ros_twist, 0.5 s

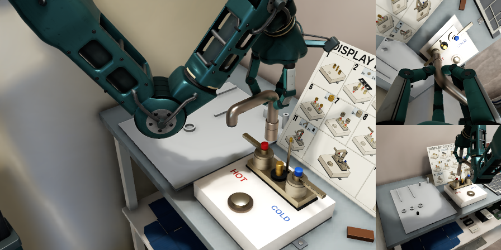R 444 -192 244, -2 -1 -100, -99 -14 2, 15, tips 0 -15 151, 14 8 152, -14 8 152. Base. Camera -131 -602 693, 52 61 -59, 74 -67 -4

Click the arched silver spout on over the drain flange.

twist: {linear: {x: -0.014, y: -0.058, z: -0.058}, angular: {x: 0.00, y: 0.01, z: 0.00}}
gripper: {position: 0.036}
thumb: {thumb_x: 0.000, thumb_y: 0.000, thumb_z: 0.000}
index: {index_x: 0.000, index_y: 0.000, index_z: 0.000}
middle: {middle_x: 0.002, middle_y: 0.001, middle_z: 0.000}
cmd_vel: {linear: {x: 0.000, y: 0.000}, angular: {z: 0.000}}
